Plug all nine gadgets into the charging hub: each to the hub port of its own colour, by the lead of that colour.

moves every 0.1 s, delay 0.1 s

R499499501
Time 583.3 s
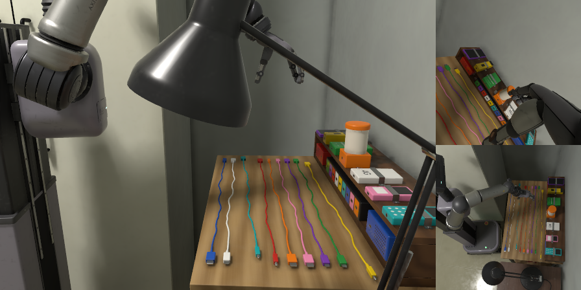C515 R539519471500600500600500507080t513490603i518589604m503590605r489590602e457452428

Rm500499500
Ri498500500m500484499r500491501
Ri496500500m500463488r500464495
R500500500i496500500m501453468r502446473
Ri497500500m502464463r502456456
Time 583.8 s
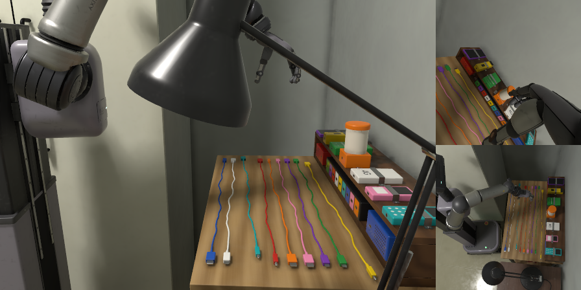C515 R539519471500600500600500507073t513490603i515589604m503563600r489566601e457452428

Rm501484473r502480460
Rr501497478
Rm500498494
Rm501499496r500500497
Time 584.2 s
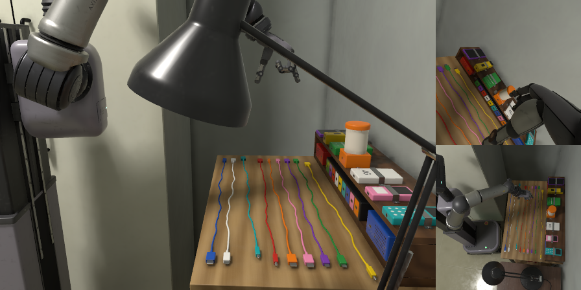C515 R539519471500600500600500507061t513490603i513589604m505537566r492534557e457452428

R499497501
R499490501e500491500
R499480501e499482500
R499471500e499474499
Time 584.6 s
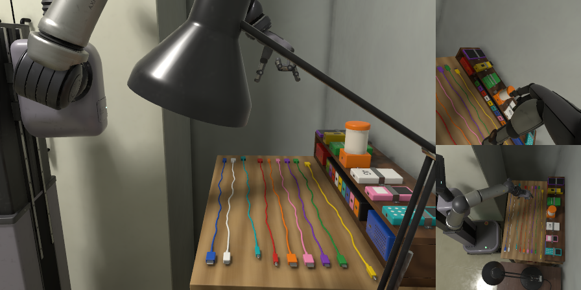C515 R539518471500600500600500507060t513489603i513589604m506536563r491534555e457451428

R499467500e499471499
R499467500e499471499
R499470501e500472500
R500473501e500473500
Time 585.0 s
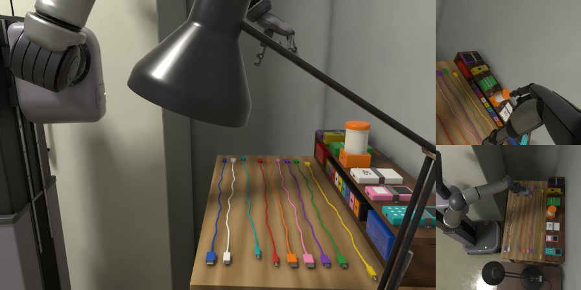C515 R539508471500600500600500507060t513489603i513589604m506536563r491534555e456443427

R500478501e501474502
Re501481502
hold
hold
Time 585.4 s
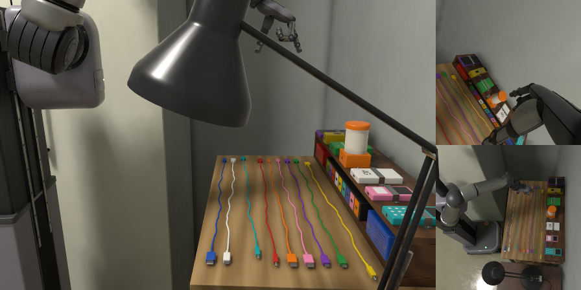C515 R539501471500600500600500507060t513489603i513589604m506536563r491534555e457434428

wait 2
R499499500
R500502496500501501500
R502509486499503502500e501501501
R505518470499507504500e502501502
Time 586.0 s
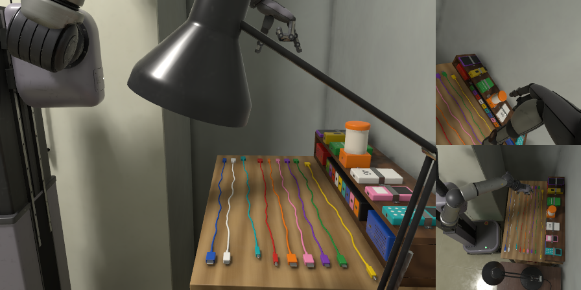C515 R539501471500600500600500507060t513489603i513589604m506536563r491534555e457434428

R508526452499512506500e502502504
R510531434500516507500e503502505
R509532418500520507500e503503506
R508528406500524504500e503503506
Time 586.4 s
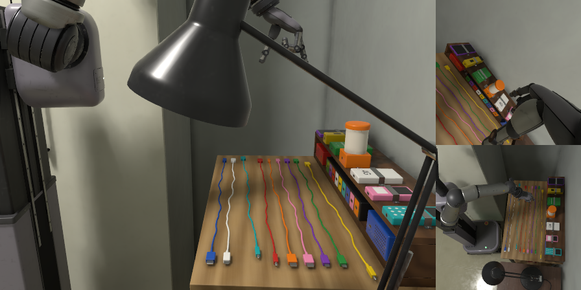C515 R541509458494600500600506496060t513489603i513589604m506536563r491534555e458434429

R505521398499527501500e502502506
R501512396499528498500e502502507
R496503400498527495500e501501507
R493495410497524493500e500501507
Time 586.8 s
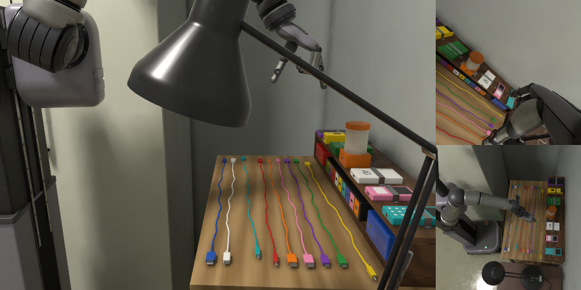C515 R543517427491600502595510469060t513489603i513589604m506536563r491534555e459435430

R492491425496520493500e499501506
R492491445497515494500e500501506
R494493466498510496500
hold
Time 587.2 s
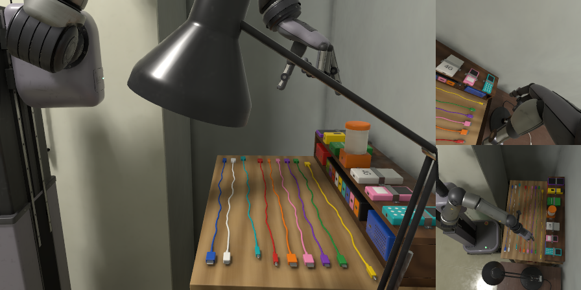C515 R541515401498600501585502448060t513489603i513589604m506536563r491534555e459435431

R498498495499502499500
hold
hold
hold
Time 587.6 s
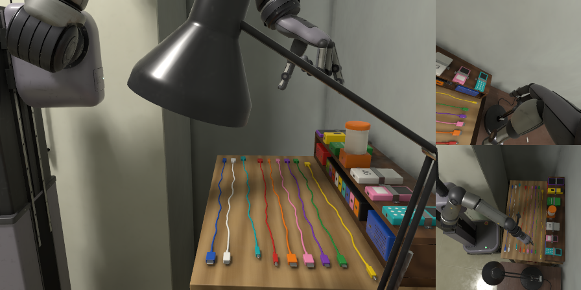C515 R540515397500600501583500444060t513489603i513589604m506536563r491534555e459435432

hold
hold
R499498502
hold
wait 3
